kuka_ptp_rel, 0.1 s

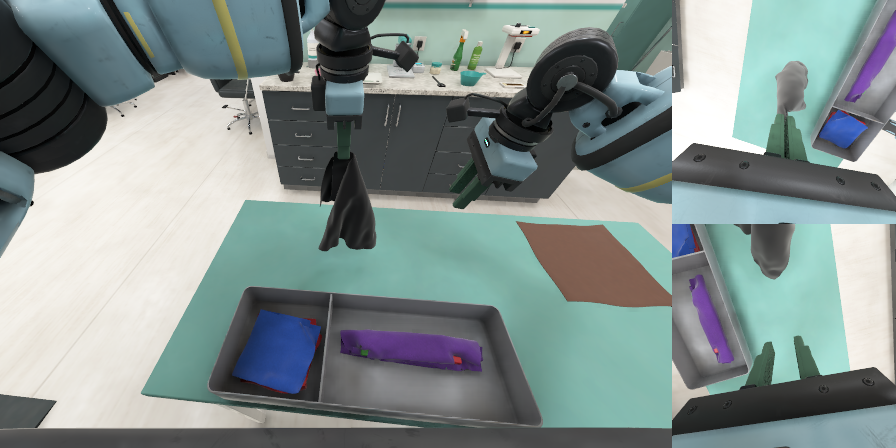R joints 106 47 -62 103 -92 100 -29, 520 -225 1073, 16 17 -97, 98 -12 14, 28. L joints 136 4 -94 65 105 -92 -30, 561 -14 1139, 14 -2 -99, -99 1 -14, 2. Torso joints 436. Base. Head 0 46. Camera 178 0 1348, 70 0 -72, 0 -100 0

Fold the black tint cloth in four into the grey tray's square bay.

L: PTP_REL {A1 -0.13, A2 -0.06, A3 0.04, A4 -0.19, A5 0.12, A6 0.15, A7 3.30}
L: GRIP(3.5)
